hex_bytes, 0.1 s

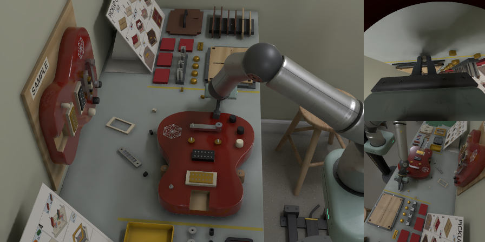R 125 1189 1335, 9 73 68, -99 1 13, 12. Base. Camera 1207, -1 70 71, 100 2 0

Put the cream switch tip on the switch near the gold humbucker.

7B081673980283B7FCFFF800800800
